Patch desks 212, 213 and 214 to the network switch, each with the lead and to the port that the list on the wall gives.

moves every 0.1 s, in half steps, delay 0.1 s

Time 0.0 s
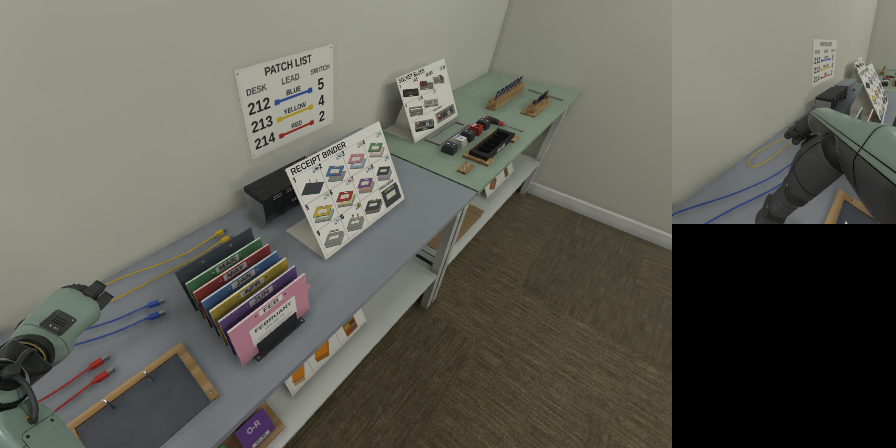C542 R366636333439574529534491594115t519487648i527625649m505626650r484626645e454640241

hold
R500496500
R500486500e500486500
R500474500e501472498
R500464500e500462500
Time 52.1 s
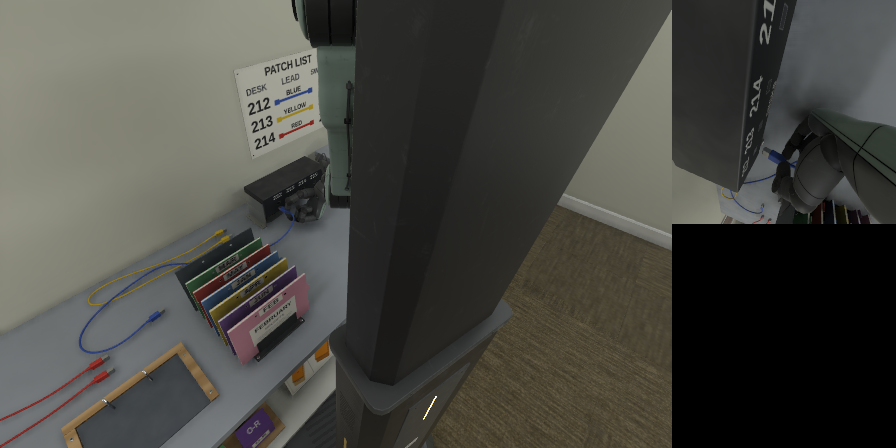C542 R457671453411504454505600501000t523543629i524568631m508554574r486552567e505604396

R495504504523520524500
R495506502521522523500t503512493m500500501
R493504501515520515500t503514492i503487493
R492502502507512508500t503516491i503485492
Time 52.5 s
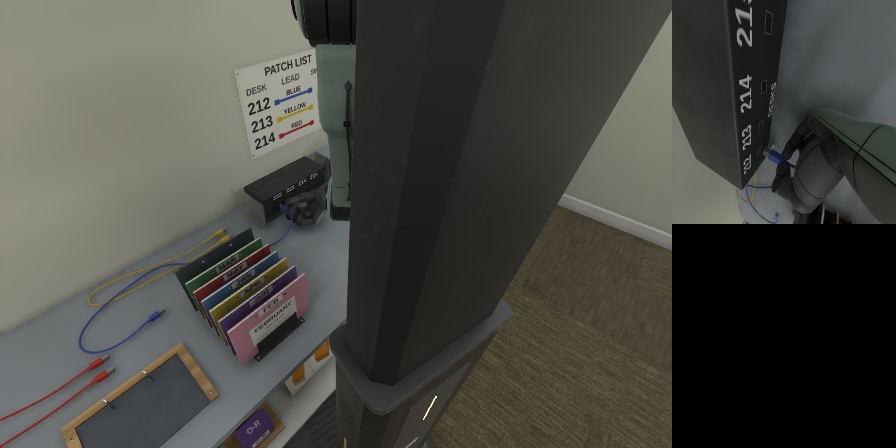C542 R455671454406497466491599515000t523543628i524568631m508554575r486552567e506606389

R495502504i503486492
R496504503500502500500t502512494i501490495m500500499
R496502500t502511494
R496502495m501500500
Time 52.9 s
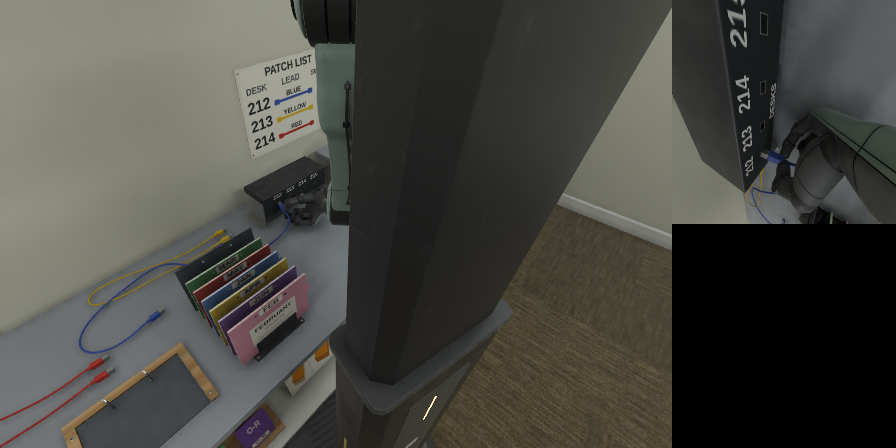C542 R454672455405495470490598517000t523544628i526569632m508554575r486552567e506607386

R496504495m500500501
R495504497498498499500
R497502501497494496500t503513493i501488494
R503498504495488488500t504515491i502486492
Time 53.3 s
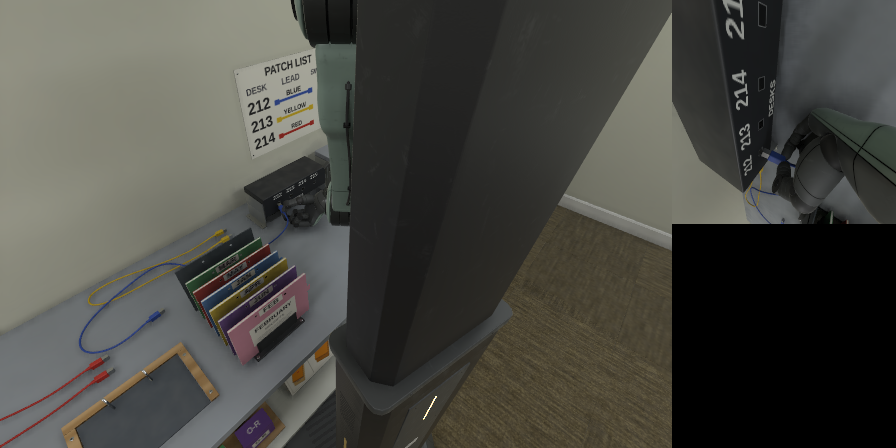C542 R454672454405496469490598516000t523543628i525568632m508554575r486552567e506607386

R503492506490482481500t504518490i503485491
R501490510486478481500t505520489i504483490
R502490513483476486500t504521487i504481488
R502490513482480492500t505522486i504480487
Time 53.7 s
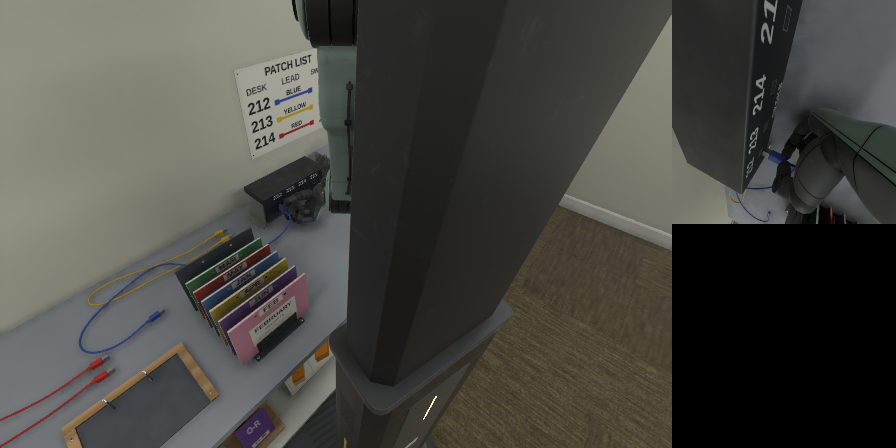C542 R455671455410503456500600507000t523544628i524568631m508554576r486552567e505605393

R500492512481484496500t504522486
R499492511484488500500
R498496508498500503500
R496500507513512505500
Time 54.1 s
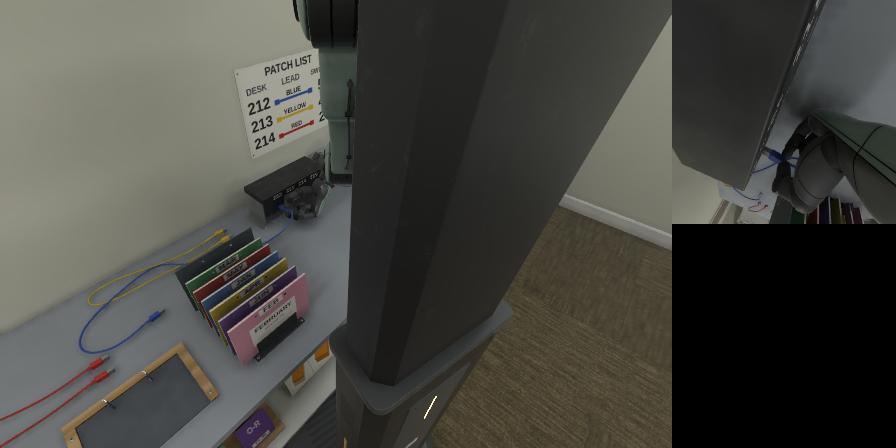C542 R456670455415498447501600494000t523544628i524569631m508554576r486552567e505597409

R493502505517514503500
R491500504515510502500
hold
R493498508503502502500
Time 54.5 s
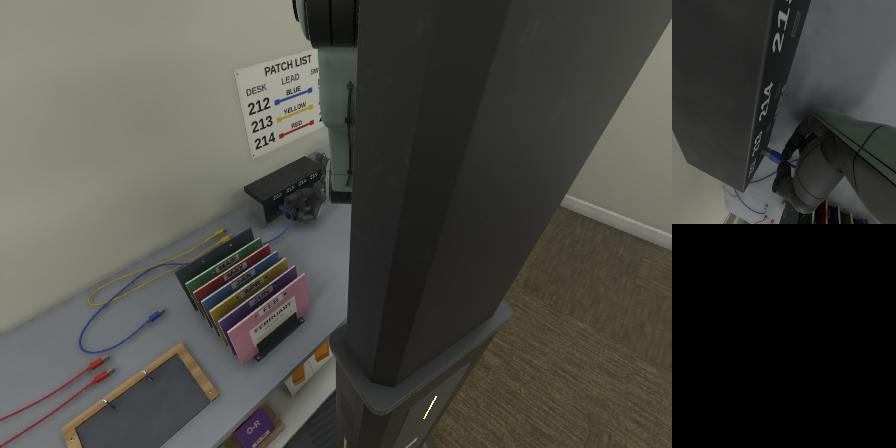C542 R455671455411502455500600505000t523544628i524569631m508554576r486552567e505602399

hold
hold
hold
R498498503
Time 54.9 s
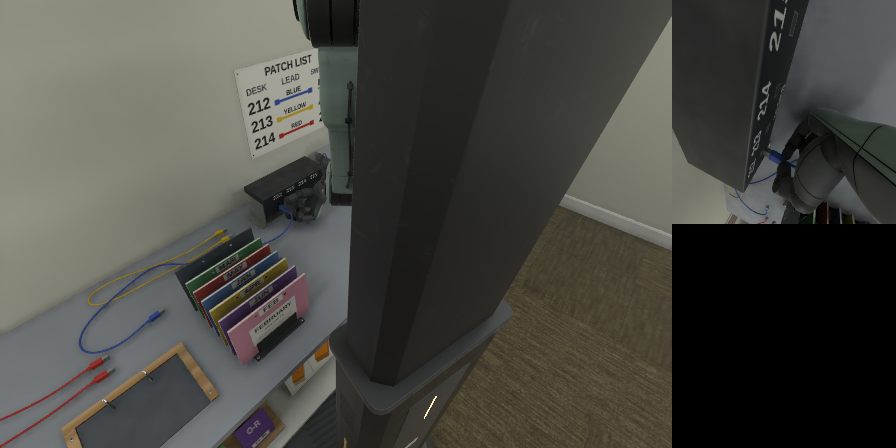C542 R455671455410501455499600505000t522544628i524569631m508554576r486552567e505603398

R504500497
R507500492
R510500490t504521487i504481488
Rt503517490i503485491m500500499
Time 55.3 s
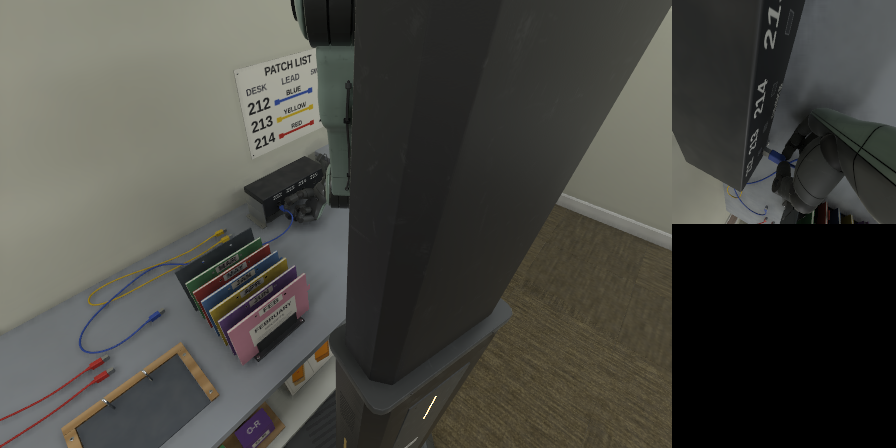C542 R456671454411502455499600506000t523544628i524569631m508554576r486552567e505604396

Rt503513493i502489494m500501498r500500499
Rt502511494i501491495m500500499
hold
Rt502511494m500499501r500500501
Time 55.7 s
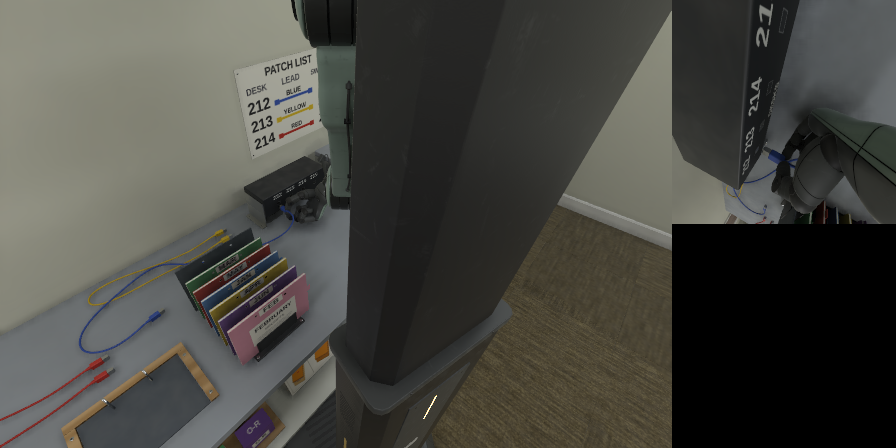C542 R457671454411501455499600506000t523544628i524569631m508555574r486552566e506604395

hold
hold
R495502497512508511500
R489504496523518524500
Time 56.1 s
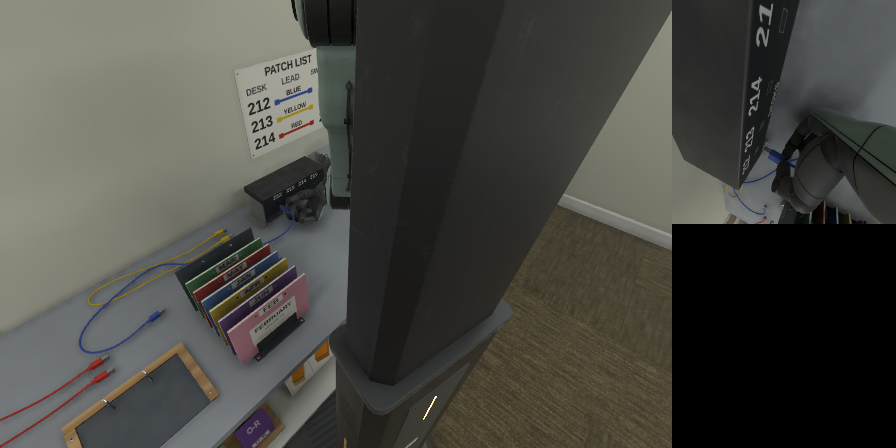C542 R456671454410501456498600507000t524544628i524569631m508554575r486552567e506604396

R489504496521520523500t502512494i502490495m500500501r500499500
R491504500516518516500t502514492i502487493
R494502503509512509500i502488494
R495502504t502511494i502490495
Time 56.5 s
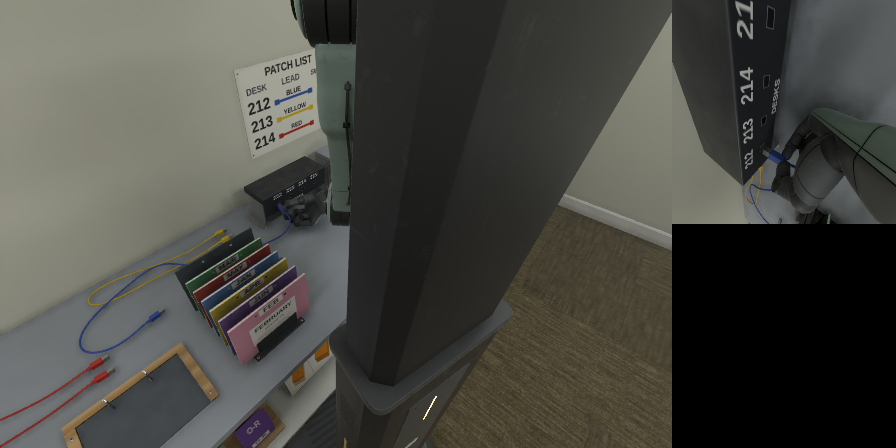C542 R454671454406493468485596523000t523544628i524569631m508554576r486552567e506607386

R495502504
R495502502t502513493i502489494
R494504499t503515492i502486493
R492504498t504517490i503484491
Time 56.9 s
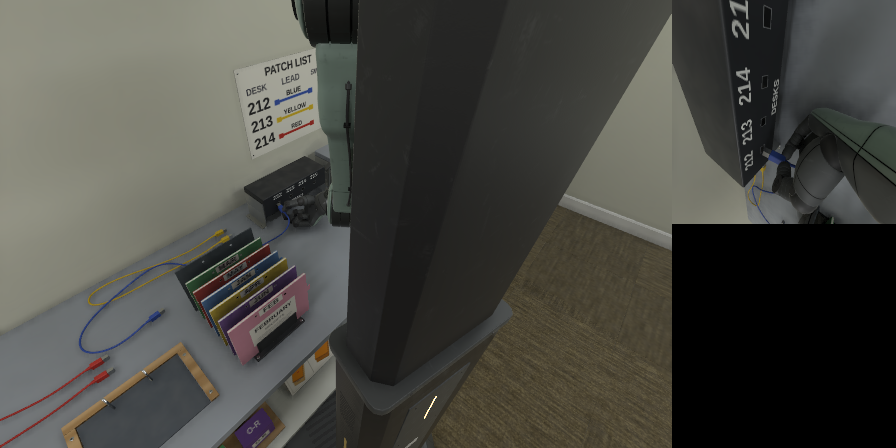C542 R454672454405492469484596523000t522544628i524569631m508554576r486552567e506608385

R494504499499498497500t504519489i504482490
R496500500497494494500t504521487i504481488
R500494504493488487500t504522487i502479487
R505492507490480481500
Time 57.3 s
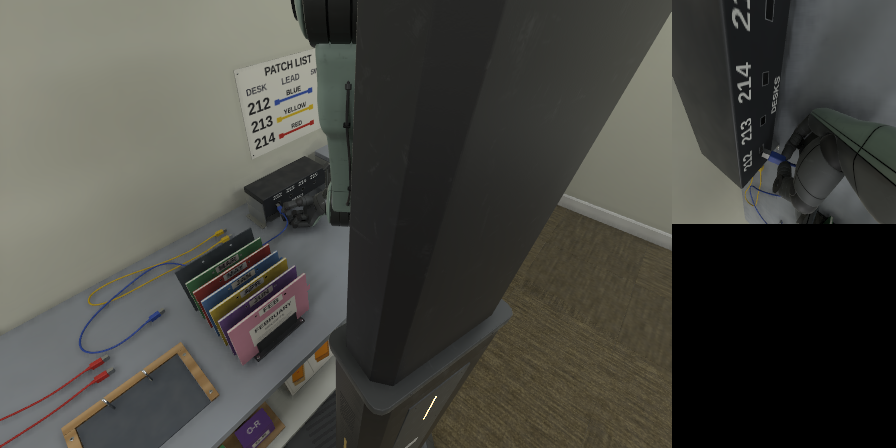C542 R453672453406495466487597521000t522544628i524569632m508554576r486552567e506607386

R504490509487476481500
R503490511483476486500
R503490511480482491500
R501492510480486498500
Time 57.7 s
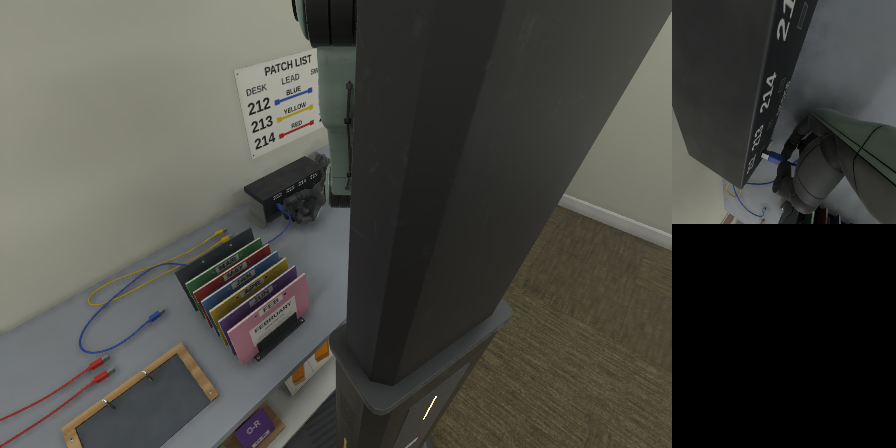C542 R455671454412500452496600509000t522544628i525569632m508554576r486552567e505603397

R500492509486488501500
R498496508498500503500
R494500506511512504500
R491500504517514503500
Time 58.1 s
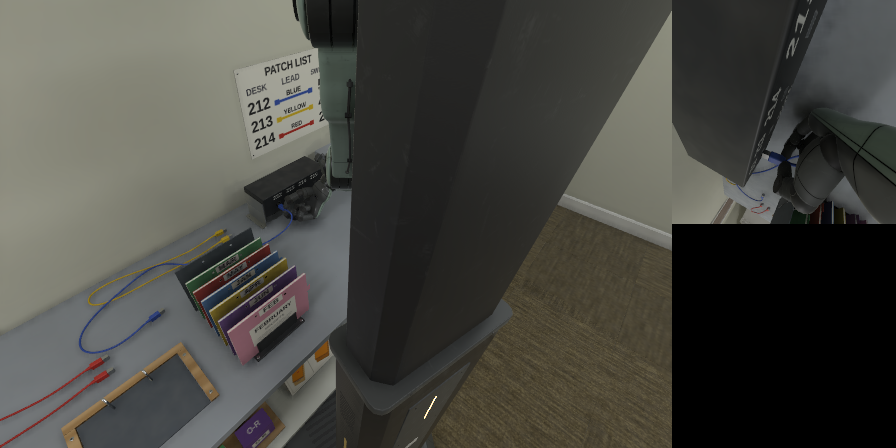C542 R455670455414496449494600502000t521544628i525569632m508554576r486552567e505598407

R489500503513510501500
hold
R493500508503502502500
R495498509502500501500
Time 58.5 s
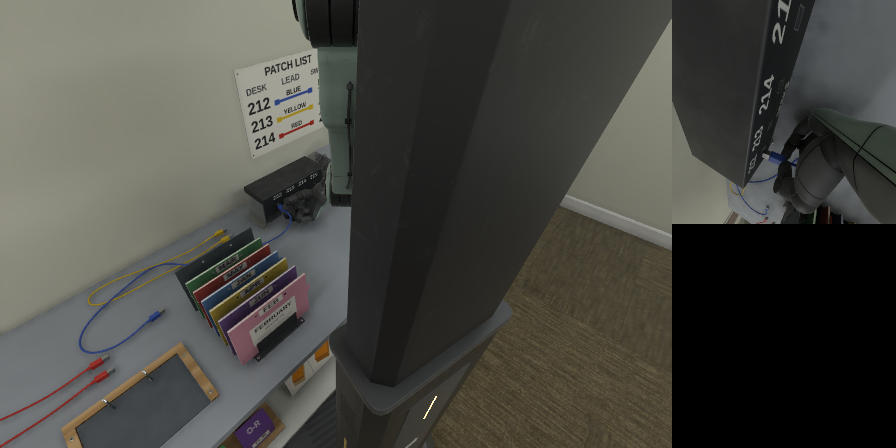C542 R454671454411499455494599510000t521544628i525569632m508554576r486552567e505603397

hold
hold
hold
hold
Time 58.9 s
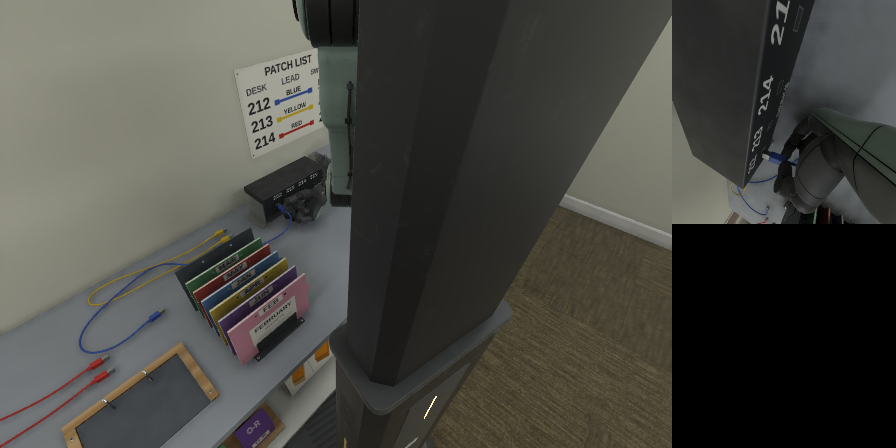C542 R454671455411499455493599510000t521545628i525569632m508554576r486552567e505603397

hold
Rt507521487
hold
R496498503
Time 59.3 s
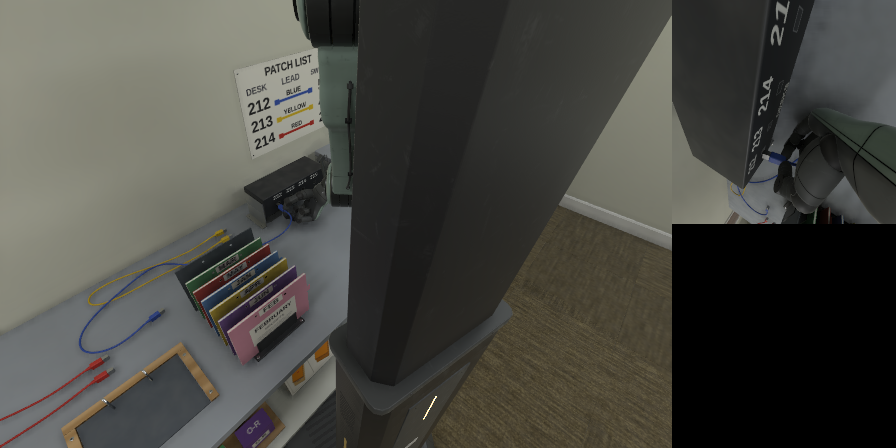C542 R454671455411499455493599510000t521545627i525568632m508554576r486552567e505603397

R502498497
R506500494
R508502491
R509500491t504518490i502484490m500500499
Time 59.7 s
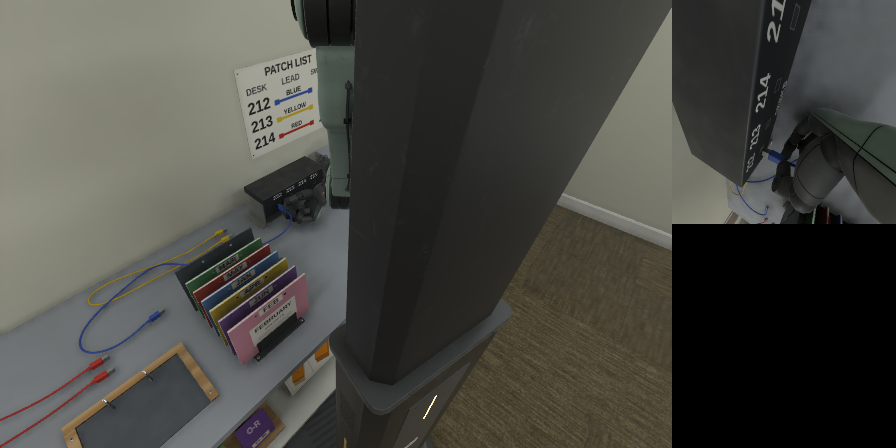C542 R455671454411499455493599511000t524544628i525568632m508554576r486552567e506604396

Rt504514493i502487493m500501498r500501499
Rt503510495i500490495
Ri499490494
Ri500490494m500500501r500500501
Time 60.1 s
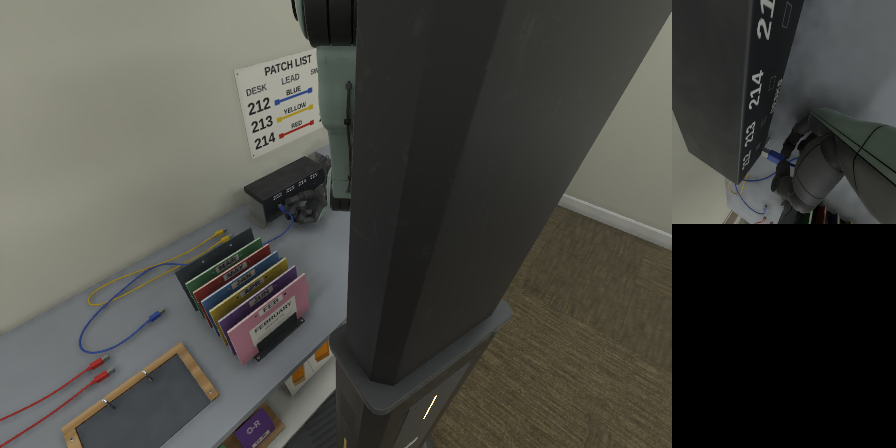C542 R456671453411499455493599511000t525544628i526568632m508555574r486552566e506604395

hold
hold
R504498505506510506500
R505496507510520510500
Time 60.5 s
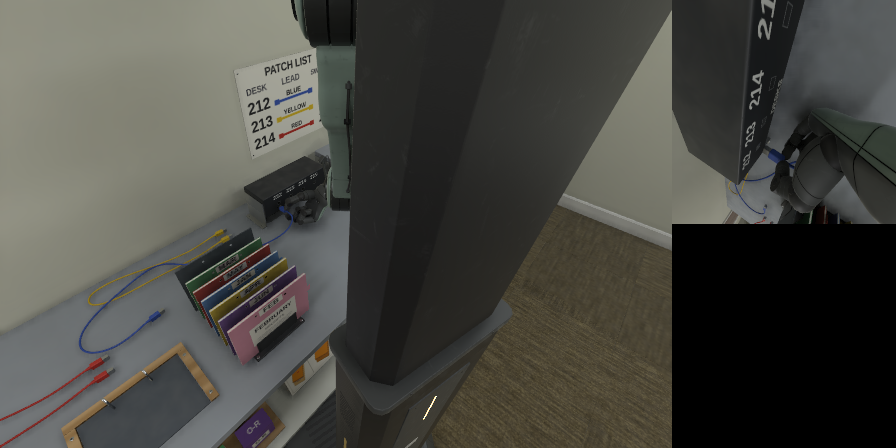C542 R456671453411499455493599511000t525544628i525569632m508555575r486552567e506604395

R500500504511522513500t502512494
R495504502511520513500
R492504502508512507500
R494502503503504502500t501511494
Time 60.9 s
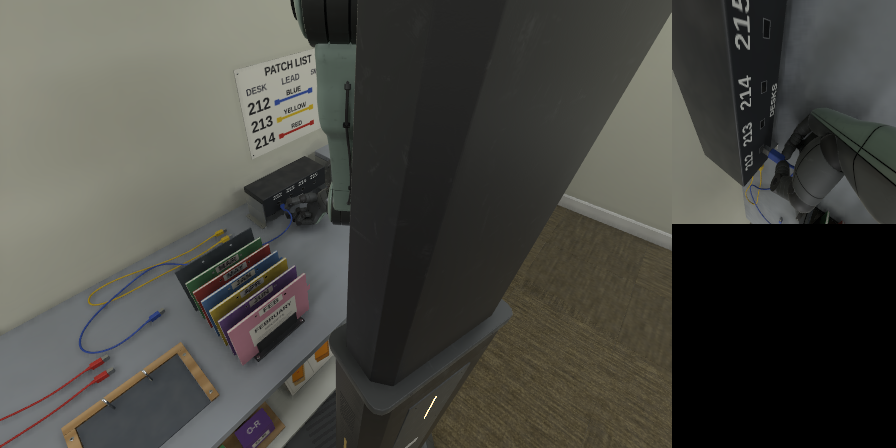C542 R456671455405494469487597521000t525544628i525569632m508555575r486552567e507607386

R496502503i501490495
R496504500
R495504497
R496504495t502512494
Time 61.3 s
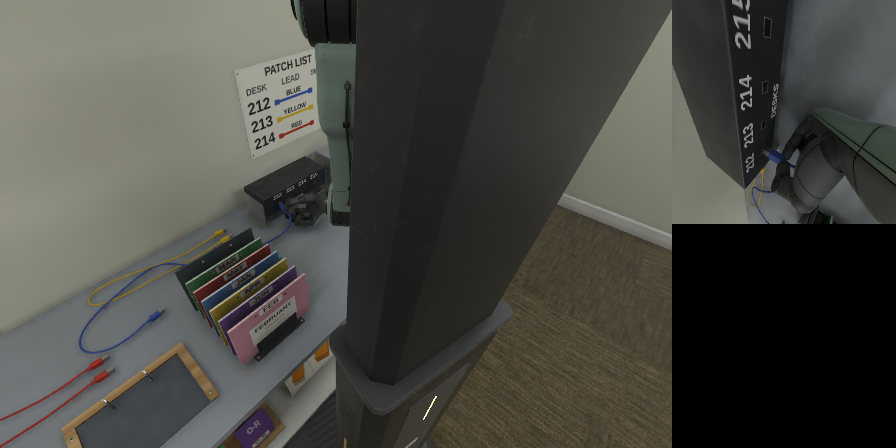C542 R455671455405494469486597522000t524544628i524569632m508555575r486552567e507607386

R497502498498498499500t503514492i503487493m500499501r500499500
R497500501496494495500t503516491i503485491
R500496504493488487500t503518490i503483490
R503494506490482481500t503520488i503481488
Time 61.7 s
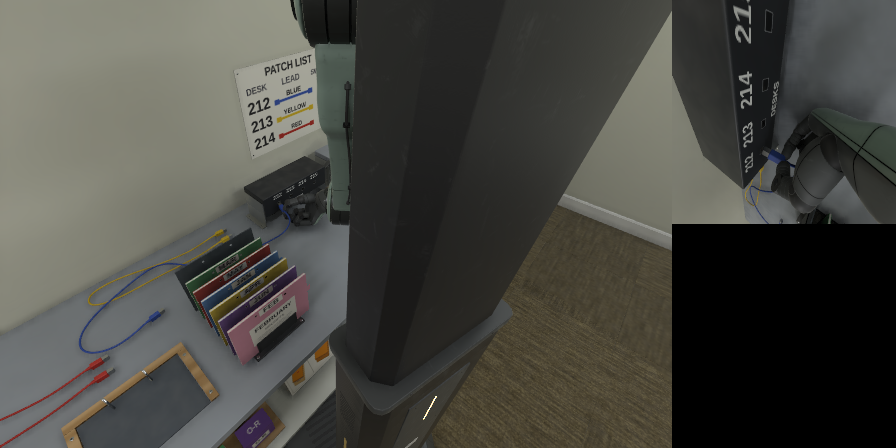C542 R454672454406496467488597520000t524544628i525569632m508554576r486552567e506607386

R504490509487478481500t504522487i504479487
R503490511483476486500i503479486
R503492511482480492500
R503494511480486498500i505480487
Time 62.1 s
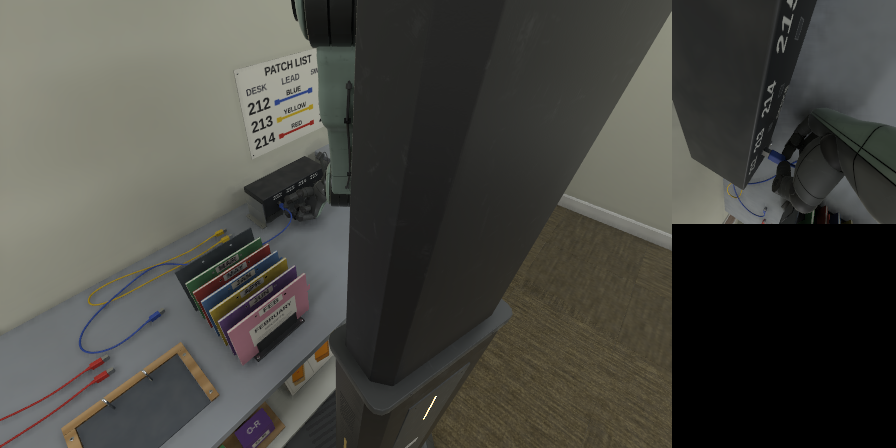C542 R456670456412501452497600508000t523544628i524569631m508554576r486552567e505603397

R501494507484490500500
R500498504496500503500
R497502501511510504500
R496502500517512503500
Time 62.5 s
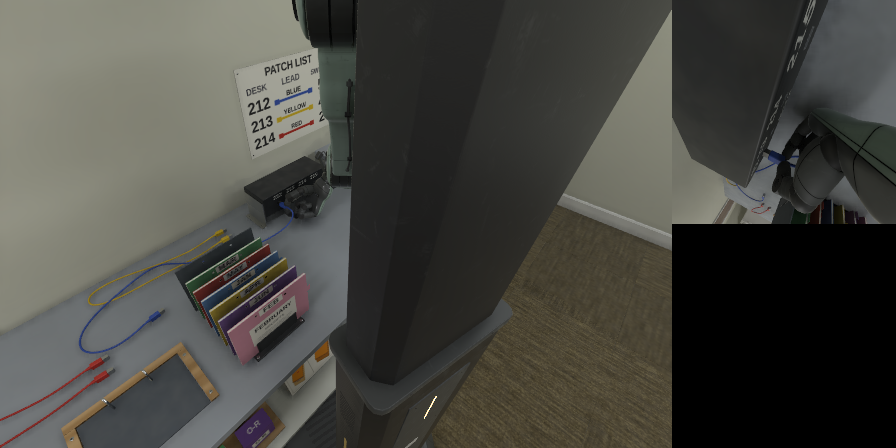C542 R456669457414497450495600501000t523544628i524569631m508554576r486552567e506597408

R494502499513510501500
R495502502506506501500
hold
R498500503
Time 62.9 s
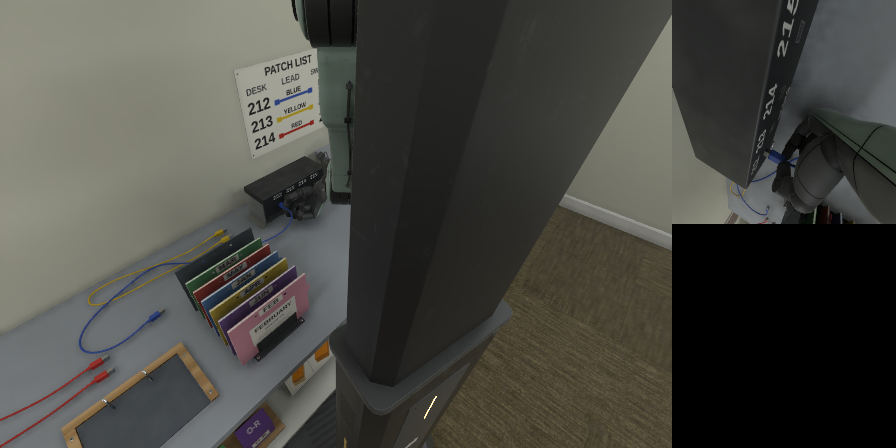C542 R455670456411500455495599509000t523544628i524569631m508554576r486552567e506603398

hold
hold
R495500504
R493498508
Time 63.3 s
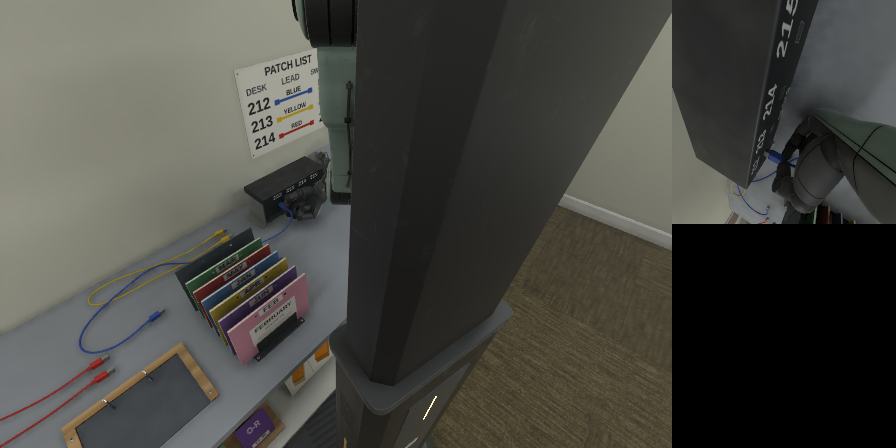C542 R455670456411499455495599509000t523544628i524569631m508554576r486552567e506603398

R492498509
R491496511
R489496512
R489496512
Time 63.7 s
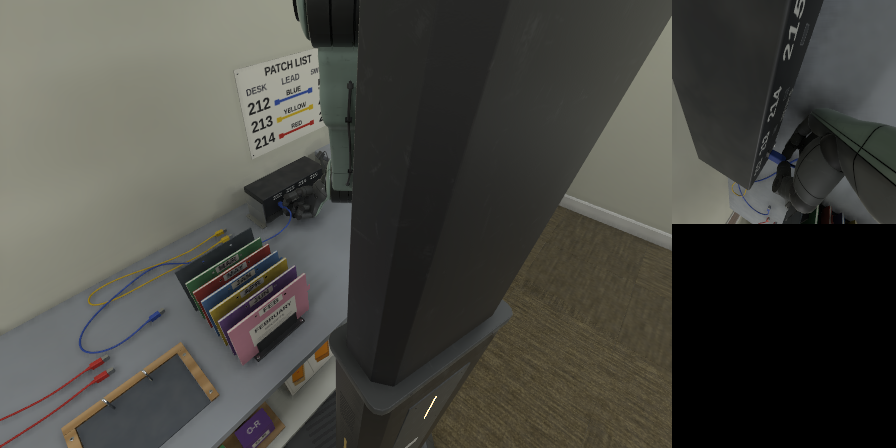C542 R454669457411499455495599509000t523544628i524569632m508554576r486552567e505602399

R491494516
R494496515
R497494514
R497492514
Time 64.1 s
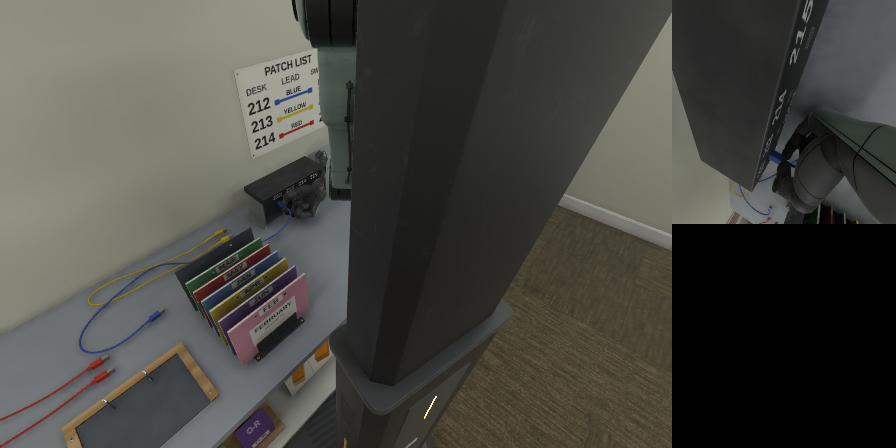C542 R454669458411499455495600508000t523544628i524569632m508554576r486552567e505601401

R494492510
R492494509
R491496509
R487498507
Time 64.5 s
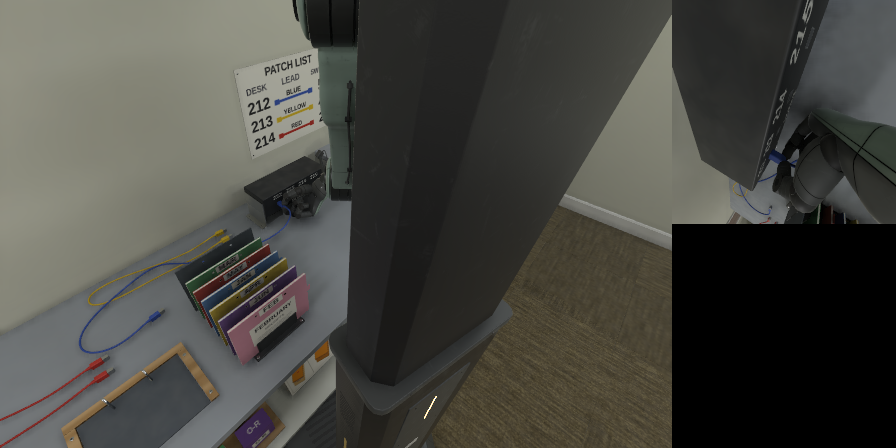C542 R454669458411499455495600508000t523544628i524569632m508554576r486552567e505602400

R485500506
R487502507
R488500509t503520488i505478485
R490500510
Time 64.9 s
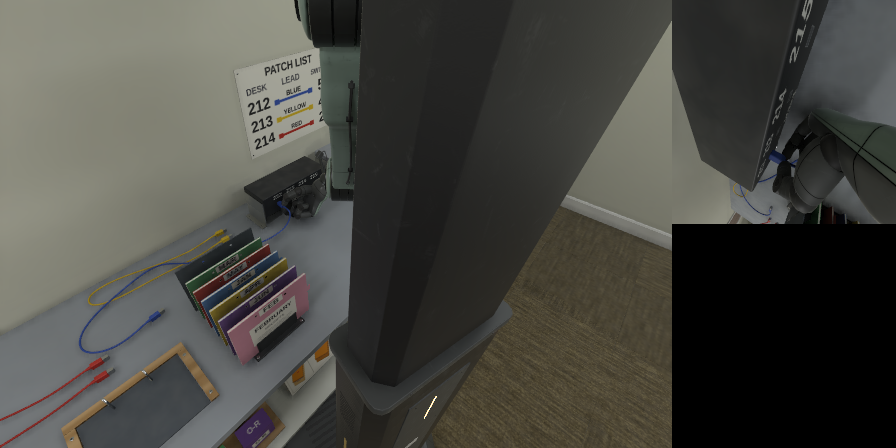C542 R453669458411499455495599509000t522544628i524569632m508554576r486552567e505602400

R494500506
R497500501
R499502497
R502504497
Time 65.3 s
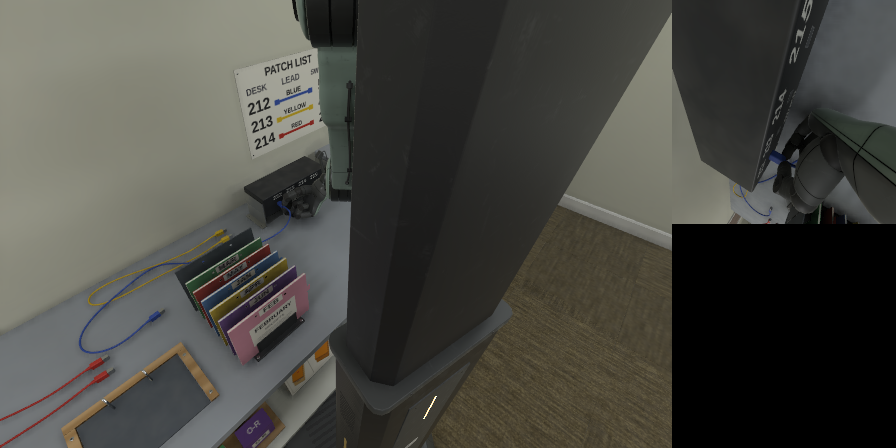C542 R454669458410499455495599509000t522544628i524569632m508554576r486552567e505602400

R502502497
hold
R502502497500500500500
hold
hold
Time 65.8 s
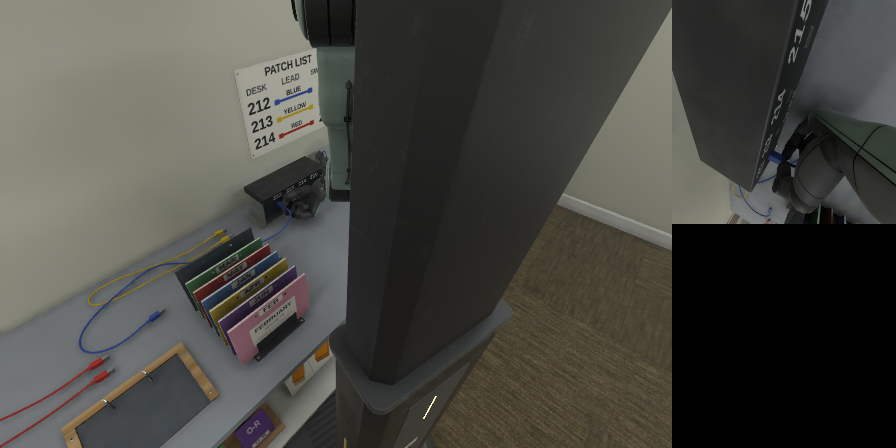C542 R454670458411500455495599510000t523544628i524569632m508554576r486552567e505602400

Rt502516491i504483490
Rt500506497i501494497
Rt500499500i501500500
Ri500501500
Rt500499500i500501500
R498500499t500499500i499501500
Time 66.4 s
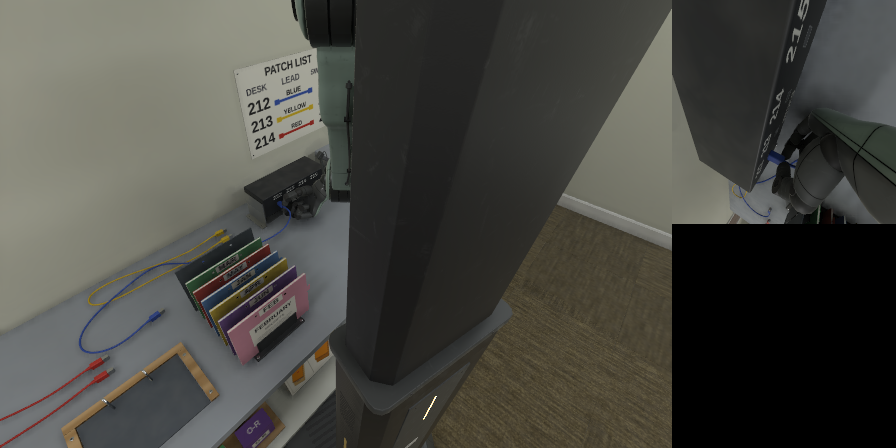C542 R454670458411500455495599510000t523542629i525570632m508554576r486552567e505602400

Rt500497500i499503500
Rt500492501i499508499m500499504r500499504
Rt500489500i499509499m500498508r500499506
Rt500489500i499510499m500498509r500499506
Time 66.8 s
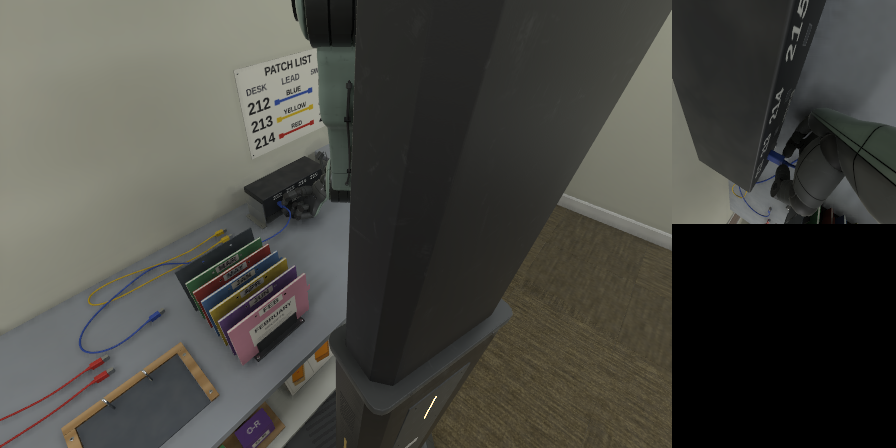C542 R454670458411499455495599510008t522537629i523575631m508553578r486551569e505602399

Rt500492501i499508500m500500508r500499506
Rt500497500m500501505r500499506
Ri500502500m500501503r500499505
Rm500500502r500499503
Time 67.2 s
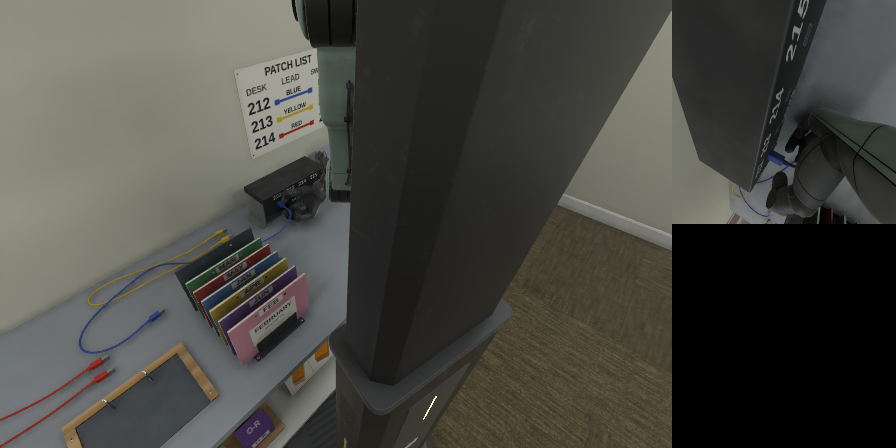C542 R454670458411499455495599510022t522528629i522585631m508552588r487549578e505602399

hold
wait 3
R504500497
R519500487
R533500477501500498500
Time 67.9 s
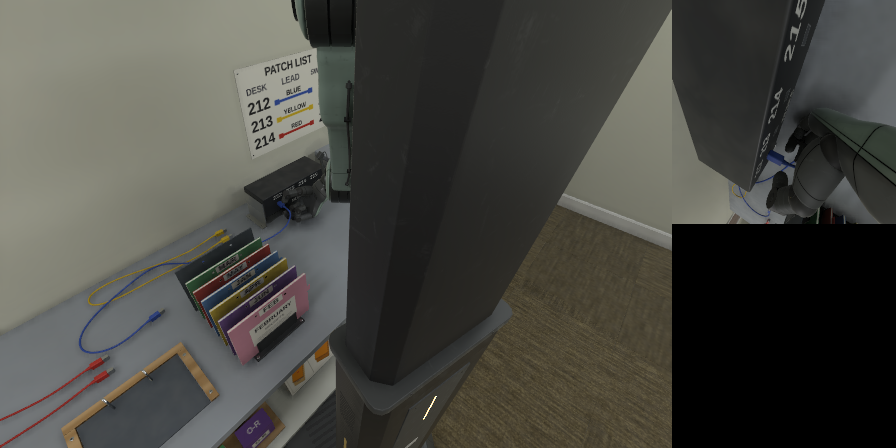C542 R455670457411500455495599510021t522528629i523585631m508552589r487548580e505602399

R541496472507500492500
R542494471514500487500
R533494477520500481500
R518492489524498477500
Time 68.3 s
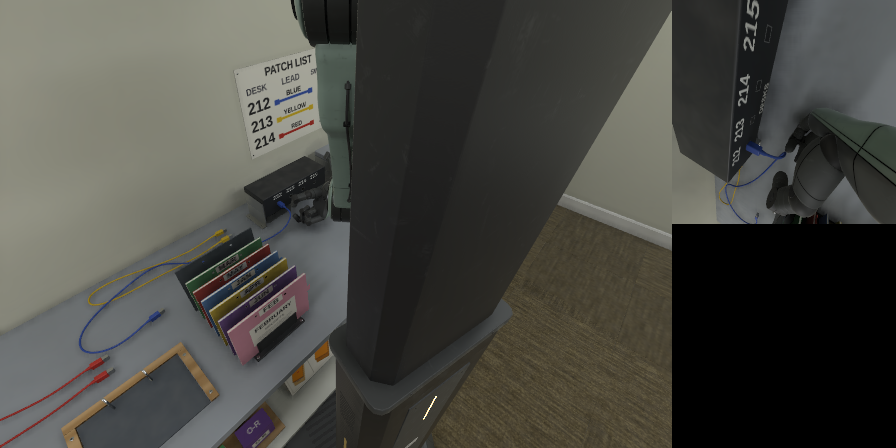C542 R464670451411510456503598517021t522528629i523585631m508552589r487548580e507607388

R506492497529498473500
R504492497533498470500
R505490496536500468500
R505488496538500464500
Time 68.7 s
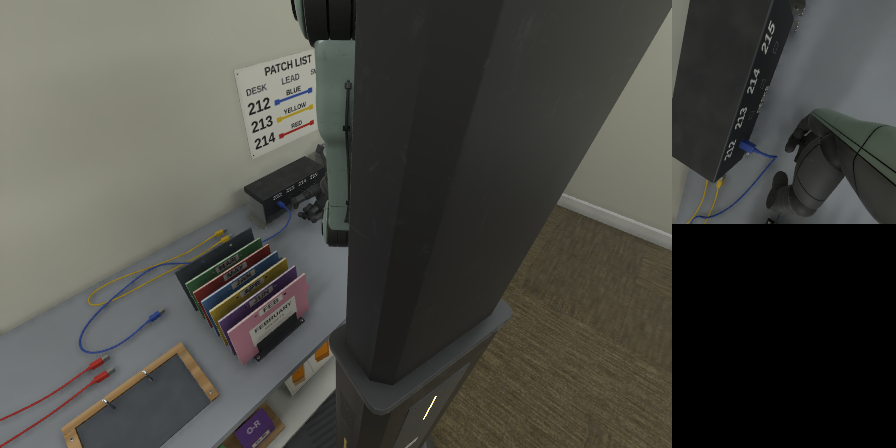C542 R466669450417540461525589539021t522528629i523585631m508552589r487548580e504611373

R503484495539500462500
R501472494542500462500
R501458494542500462500
R495434493535500467500
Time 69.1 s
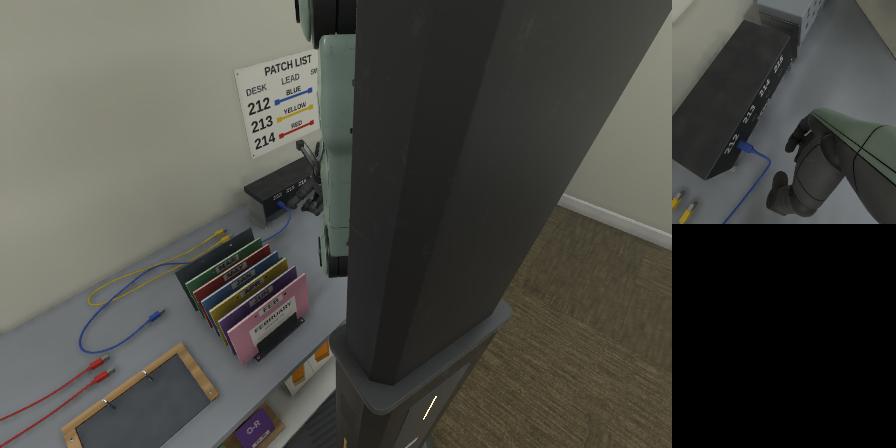C542 R468665450435573479548561563021t522528629i523585631m508552589r487548580e503612356

R489412491527500472500
R476438489517502473500
R461488487507504474500
R451518489501504473500
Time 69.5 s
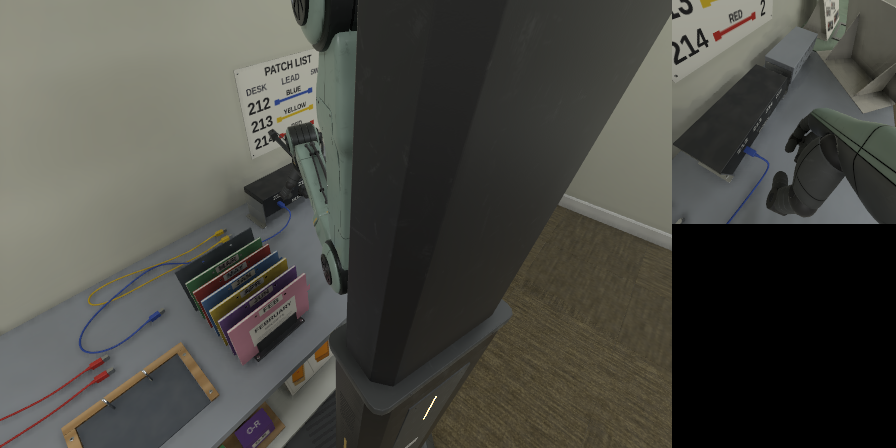C542 R465652448454589495560536571021t522528629i523585631m508552589r487548580e505612348

R447524489501504473500
R445518488505506475500
R444512485511508476500
R443508484514508476500
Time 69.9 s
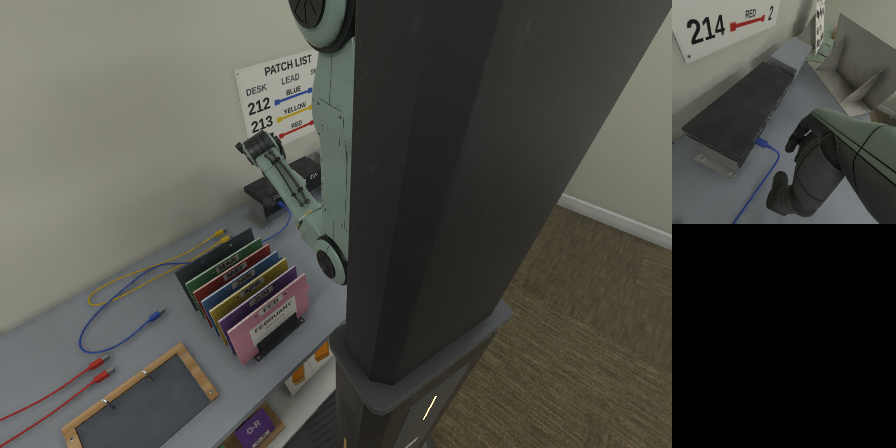C542 R454656446473596500570519569021t522528629i523585631m508552589r487548580e504612354

R439510482515510477500
R428508480520514481500
R420506478523518483500
R420508478523522488500
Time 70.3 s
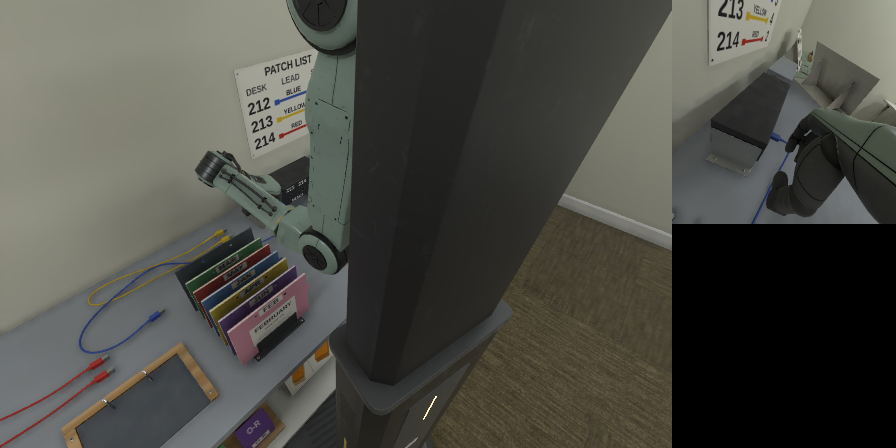C542 R440658443491598516578497563021t522528629i523585631m508552589r487548580e496612361

R422512479520526493500
R424514480515530497500
R427518482512530502500
R430520481509530508500
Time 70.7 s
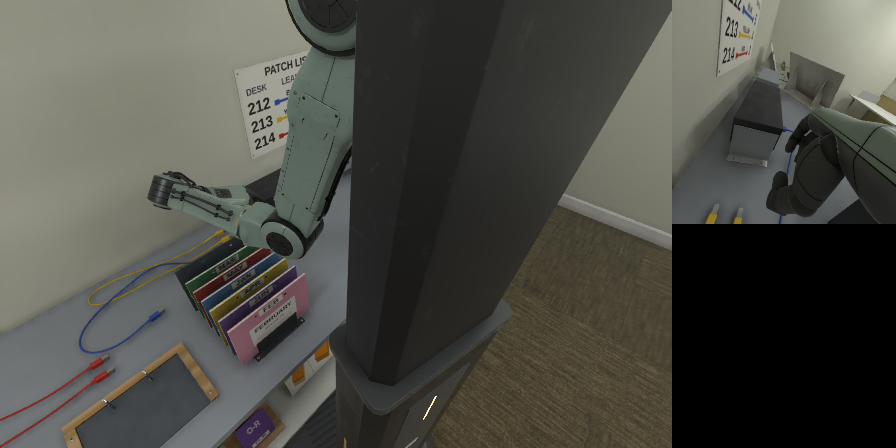C542 R423661439502595532589483543021t522528629i523585631m508552589r487548580e477608367

R429520479508532511500
R425516474507532516500
R423514470507530520500
R438510472506522517500
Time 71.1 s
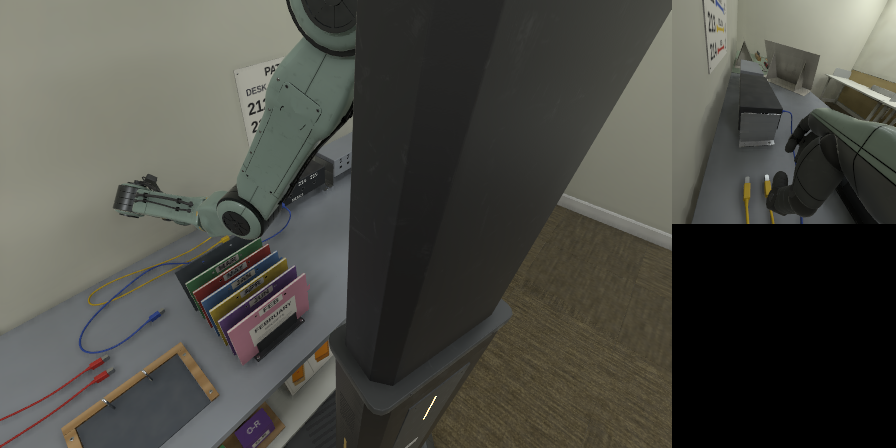C542 R406665434502592540598489519021t522528629i523585631m508552589r487548580e457599372

R460504477505514512500
R484500488501506507500
R497500498
hold
